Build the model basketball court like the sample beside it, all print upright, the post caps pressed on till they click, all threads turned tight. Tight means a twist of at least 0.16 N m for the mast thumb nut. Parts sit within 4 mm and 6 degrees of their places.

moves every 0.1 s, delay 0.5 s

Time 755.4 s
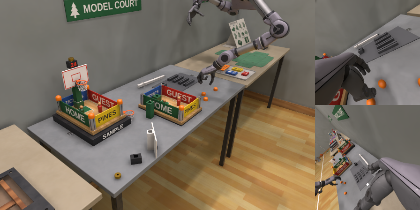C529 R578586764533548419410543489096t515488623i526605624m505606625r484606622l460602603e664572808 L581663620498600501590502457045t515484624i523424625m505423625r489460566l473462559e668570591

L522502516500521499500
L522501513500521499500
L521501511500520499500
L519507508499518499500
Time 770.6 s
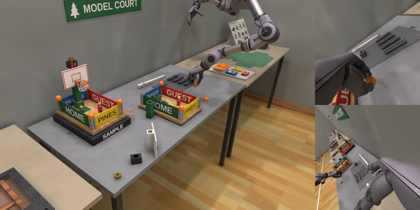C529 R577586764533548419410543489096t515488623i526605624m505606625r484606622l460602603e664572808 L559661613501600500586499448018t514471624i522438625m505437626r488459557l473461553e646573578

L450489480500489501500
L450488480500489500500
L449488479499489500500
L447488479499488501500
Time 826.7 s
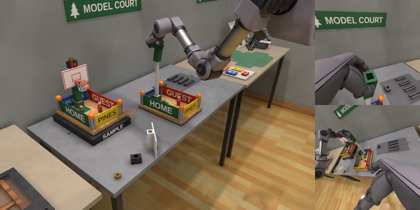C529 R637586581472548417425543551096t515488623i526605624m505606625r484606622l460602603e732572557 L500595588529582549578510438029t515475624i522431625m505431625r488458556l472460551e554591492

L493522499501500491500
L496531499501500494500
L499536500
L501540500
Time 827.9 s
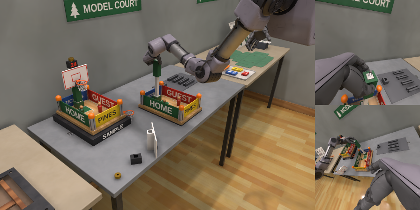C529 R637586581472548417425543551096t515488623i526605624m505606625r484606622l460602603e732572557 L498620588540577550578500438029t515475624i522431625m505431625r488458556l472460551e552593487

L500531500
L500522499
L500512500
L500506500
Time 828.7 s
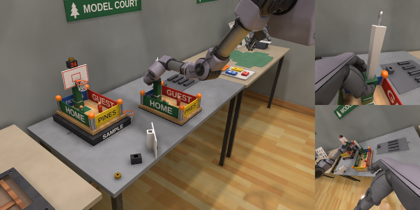C529 R637586581472548417425543551096t515488623i526605624m505606625r484606622l460602603e732572557 L498650588540577550578500438029t515475624i522431625m505431625r488458556l472460551e552591491

Lt500501500i500499500m500499500
L500500500
Lt500501500i500499500m500499500
Lt500501500i500499500
Lt500503500i500497500m500497500
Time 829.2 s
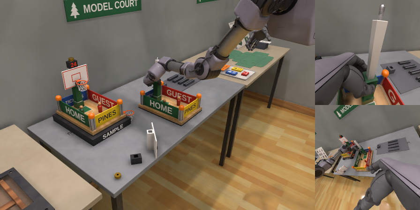C529 R637586581472548417425543551096t515488623i526605624m505606625r484606622l460602603e732572557 L498651588540577550578501438029t515475624i522431625m505431625r488458556l472460551e552591492

L500499499t500507500i501494500m500494500r500501503l500501502
L496496495i501494500m500493500r500502506l500501504
L491492489r500503507l500501504
L484485479500499500500m500498500r500501506l500501505
L479481469499498500500r500500504l500501504
L484487458498495500500t500502500i500498500m500499500r500500503l500501504
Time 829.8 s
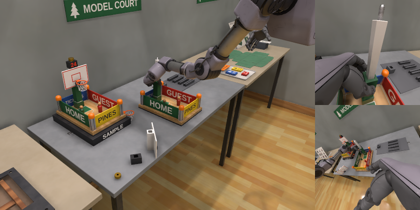C529 R637586581472548417425543551096t515488623i526605624m505606625r484606622l460602603e732572557 L498651587540577550578500438036t515479625i523428625m505428625r488458556l472460551e552591492

L493495451496491501500r500500502
L501502446495489501500
L501504447495488501500
L500504447495488501500
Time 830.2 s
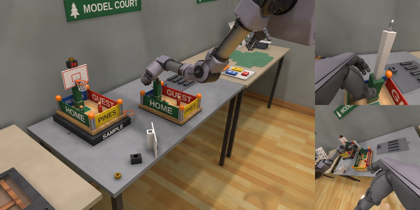C529 R637586581472548417425543551096t515488623i526605624m505606625r484606622l460602603e732572557 L493646581539577550579500439047t515484625i523423625m505422626r489460563l473461556e550592486

L501504447495488501500
L502504447495488502500
L501504448495488502500
L501504449495488501500
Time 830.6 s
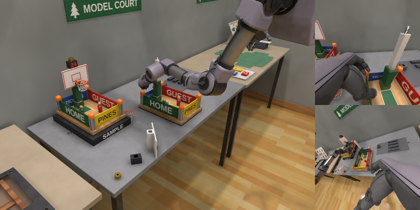C529 R637586581472548417425543551096t515488623i526605624m505606625r484606622l460602603e732572557 L491644560531581550586498449050t515486625i523421625m505421626r489460566l473462559e552597467

L501504447495487501500
L501504448495488501500
L501505448495488501500
L501505448494488501500
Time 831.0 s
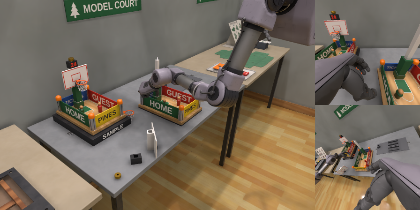C529 R637586581472548417425543551096t515488623i526605624m505606625r484606622l460602603e732572557 L491646537520585549594497466050t515486625i523421625m505421626r489460566l473462559e558599446

L501504447494487502500
L501504448495487502500
L501505448495488501500
L501507451495488501500
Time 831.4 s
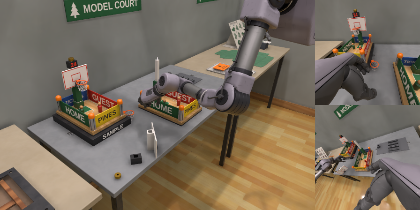C529 R637586581472548417425543551096t515488623i526605624m505606625r484606622l460602603e732572557 L491648515510589545599497484050t515486625i523421625m505421626r489460566l473462559e560594427

L500509457496489501500
L500513473497494501500
L500515489499498500500
L501510499
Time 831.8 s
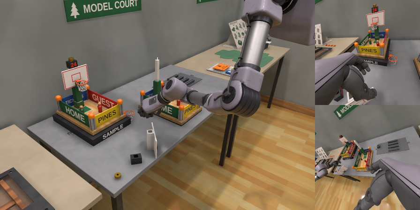C529 R637586581472548417425543551096t515488623i526605624m505606625r484606622l460602603e732572557 L492649492500592539600498503050t515486625i523421625m505421626r489460566l473462559e561585410

hold
hold
hold
L500500501
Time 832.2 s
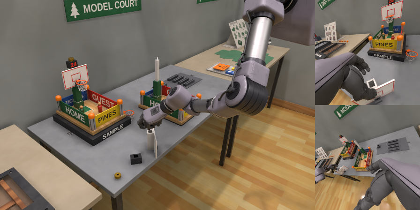C529 R637586581472548417425543551096t515488623i526605624m505606625r484606622l460602603e732572557 L492654477495594534599500515050t515486625i523421625m505421626r489460566l473462559e561578402

hold
hold
hold
L499506500
L499512501
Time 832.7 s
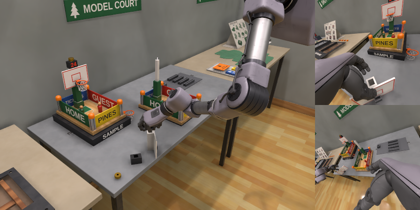C529 R637586581472548417425543551096t515488623i526605624m505606625r484606622l460602603e732572557 L492656477495594534599500515050t515486625i523421625m505421626r489460566l473462559e563579402

L500518502
L500520502500501501500t500498500i500502500m500502500
L499518500t500495500i500505500m500505500
L499513500t500494499i500502500m500503499
L500507500t500499500m500501500
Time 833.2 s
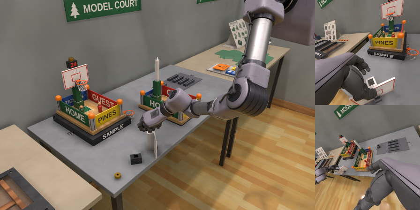C529 R637586581472548417425543551096t515488623i526605624m505606625r484606622l460602603e732572557 L492657477495594534599500515050t515486625i523421625m505421626r489460566l473462559e563580403

L500502500t500499500i500501500m500501500
Lt500494499i500505499m500504499r500500499
Lt500499500i500501500m500501500r500500501
Lt500497500i500503500m500504500
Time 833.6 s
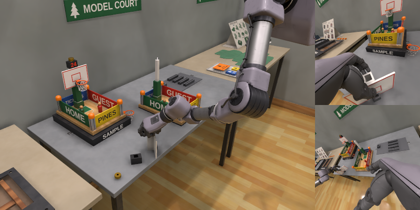C529 R637586581472548417425543551096t515488623i526605624m505606625r484606622l460602603e732572557 L492665477495594534599500514044t515483625i523424625m505424626r489460566l473462559e566585408

Lt500497501i500504501m500504501r500500501
L500500500t500496500
Lt500496500i500505500m500505500
Lt500499500i500502500m500501500
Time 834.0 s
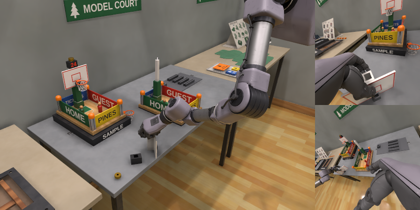C529 R637586581472548417425543551096t515488623i526605624m505606625r484606622l460602603e732572557 L491666477495594534599500514037t515479624i523426625m505427625r489460565l473462559e567586409

Lt500492499i500504499m500504499r500500499
Lt501485496i499507498m500506497r500500497l500500498
L500499500t501480495i499509498m500509497
L500492500t502482495r500500497l500500497
L500483501t502482495i499510498m500509497r500500497
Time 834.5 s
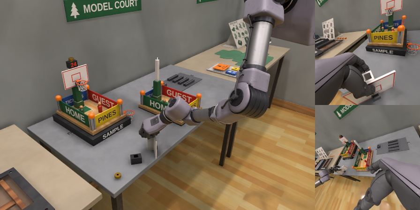C529 R637586581472548417425543551096t515488623i526605624m505606625r484606622l460602603e732572557 L491666477495594534599501514032t515477625i523430626m505430626r489460567l473462559e567586409

L499472506500501499500r500500497l500500498
L500465514500503499500r500500497l500500498
L500463528501506498500
L500465539501508497500r500499497l500499498
L500466546502510497500
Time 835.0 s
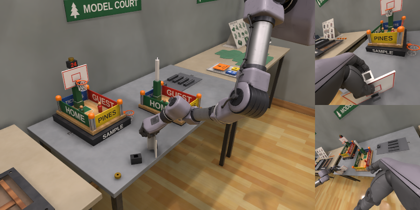C529 R637586581472548417425543551096t515488623i526605624m505606625r484606622l460602603e732572557 L492664477495594534599501514030t515476624i522431626m505431625r489460563l473462557e566585408

L500467545502510498500
L500466546502510497500r500499498l500499498
L500466546501510497500
L500465546501510497500
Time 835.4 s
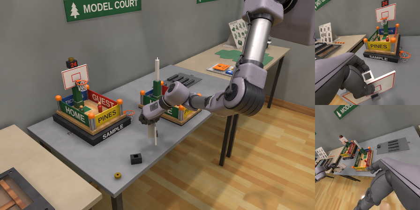C529 R637586581472548417425543551096t515488623i526605624m505606625r484606622l460602603e732572557 L492650486499594535600498508030t515476624i522431626m505431625r489460560l473462554e561580405

L500465545502509497500r500499499l500499499
L500465546502509497500
L500466545502510497500
L500466545502510497500
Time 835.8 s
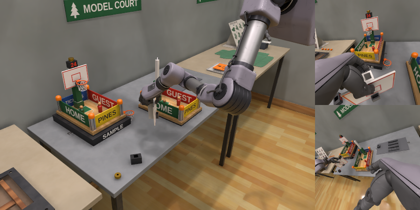C529 R637586581472548417425543551096t515488623i526605624m505606625r484606622l460602603e732572557 L492636505508593537600494494030t515476624i522431626m505431625r488458557l472461552e555584413

L500467545501509498500
L500466547501510498500
L501466546502510497500
L500466544502509497500
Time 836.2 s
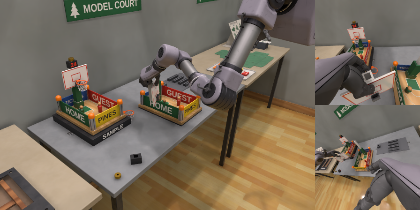C529 R637586581472548417425543551096t515488623i526605624m505606625r484606622l460602603e732572557 L492621524517591537597490480030t515476624i522431626m505431625r488457556l472460551e549590429

L500465545502509497500
L500466545501509498500
L500467545501509498500
L500466546502509497500
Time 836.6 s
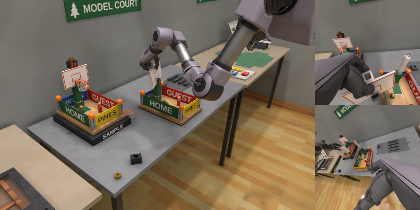C529 R637586581472548417425543551096t515488623i526605624m505606625r484606622l460602603e732572557 L492607544525590536593487466030t515476624i522431626m505431625r488457556l472460551e545594452

L500466545502510497500
L500468543502509498500
L501472541502508498500
L501489528501505498500
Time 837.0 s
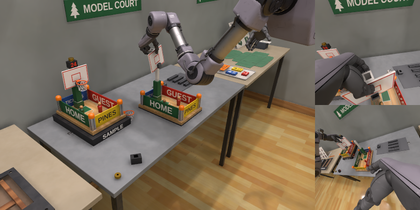C529 R637586581472548417425543551096t515488623i526605624m505606625r484606622l460602603e732572557 L492592563534588534587485453030t515476624i522431626m505431625r488457556l472460551e541591477

L500505513500503499500
L500510503
hold
hold
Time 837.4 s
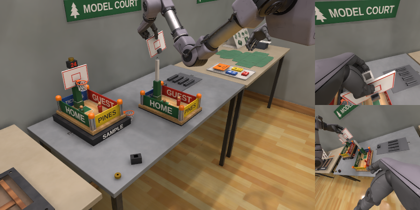C529 R637586581472548417425543551096t515488623i526605624m505606625r484606622l460602603e732572557 L492578582542586531579483441030t515476624i522431626m505431625r488457556l472460551e538579499

hold
Lt503482496
hold
hold
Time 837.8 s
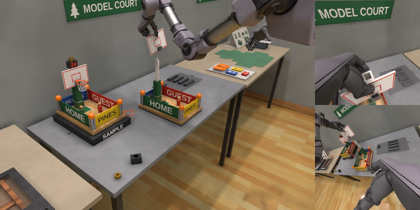C529 R637586581472548417425543551096t515488623i526605624m505606625r484606622l460602603e732572557 L493579587544585529576482438030t515476624i522431626m505431625r488457556l472460551e538574506

L499506500
L500513500501499500500
L500517499
L501517499501499500500
L500516500
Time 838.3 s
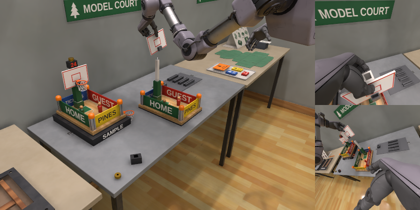C529 R637586581472548417425543551096t515488623i526605624m505606625r484606622l460602603e732572557 L492579587544585529576482438030t515476624i522431626m505431625r488457556l472460551e538574506

L500516500501500500500
L498513500501500500500
L497511499
L498508500
